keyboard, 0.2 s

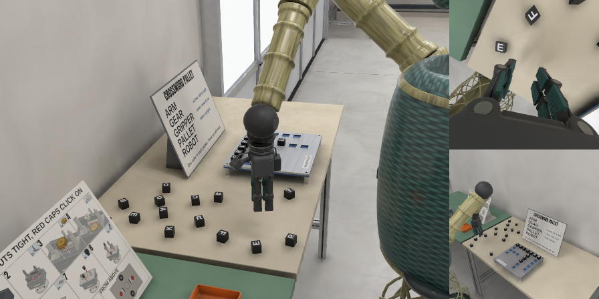R 71 718 1167, 0 100 1, -5 -1 100, 42. Base. Camera 833, -2 43 90, 100 4 0

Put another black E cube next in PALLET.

> a8 f22 s39 q2
